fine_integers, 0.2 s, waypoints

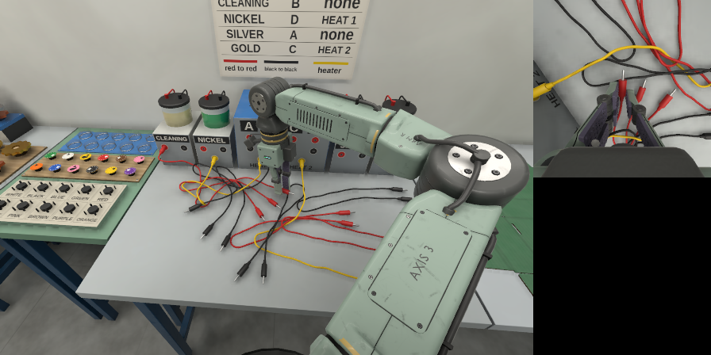R 724 -1 840, -6 -12 -99, -90 43 0, 11. Base. Camera 240 5 1300, 75 5 -66, 6 -100 0
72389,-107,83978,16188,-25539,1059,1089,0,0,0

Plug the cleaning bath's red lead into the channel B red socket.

73131,841,87978,17801,-24606,937,0,0,-6,-2
